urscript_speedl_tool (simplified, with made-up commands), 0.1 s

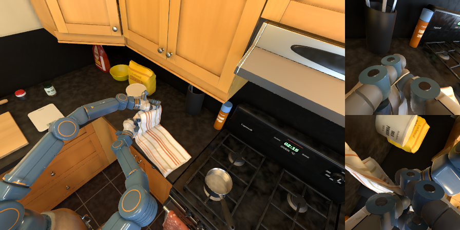R -157 739 615, 14 18 97, -36 -91 22, 0, tips 0 4 110, 24 0 115, -22 -8 110. L -39 731 732, 90 34 27, 38 -31 -87, 0, tips 0 -1 113, 22 -5 118, -22 -4 117. Camera 1870, 6 74 67, 100 -8 0

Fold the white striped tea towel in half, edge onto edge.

right: speedl(in_tool([-0.075, -0.075, -0.074, 0.09, 0.06, 0.52]), a=5)
right: rq_move(255)
right: set_thumb([0.000, 0.000, 0.000])
right: set_index([0.000, 0.000, 0.000])
right: set_middle([0.000, 0.000, 0.000])
left: speedl(in_tool([-0.039, 0.113, 0.063, -0.15, -0.05, 0.12]), a=5)
left: rq_move(255)
left: set_thumb([0.000, 0.000, 0.000])
left: set_index([0.000, 0.000, 0.000])
left: set_middle([0.000, 0.000, 0.000])
